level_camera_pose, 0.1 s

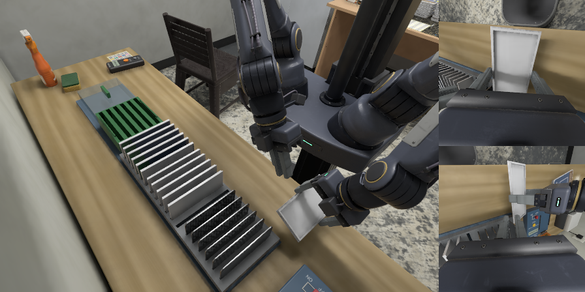R 158 479 371, 32 87 -38, 55 -49 -67, 13. L 236 557 327, -29 90 33, 58 44 -69, 85. Base. Camera 1449, 1 73 68, 100 -2 0
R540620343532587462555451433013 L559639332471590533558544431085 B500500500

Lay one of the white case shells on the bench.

R535623333521594474560467427013 L563645327482596521562528426079
